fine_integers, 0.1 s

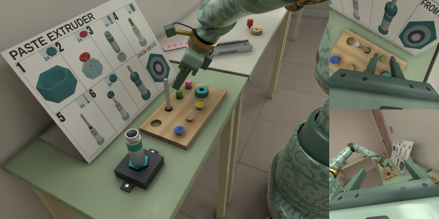R 400 -96 328, 36 93 -7, 92 -37 -15, 110. L 527 277 74, 48 4 -88, 8 -100 0, 34. Base. Camera 316 859 478, 32 -71 -63, -94 -34 -9
39955,-9582,32799,-15854,-9086,-13292,11000,52658,27742,7392,-30224,-1212,-7697,3351,0,0,0

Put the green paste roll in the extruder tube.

39969,-9594,32784,-15849,-9085,-13293,11000,52751,27796,6138,-30229,-1216,-7688,2951,9,-13,1
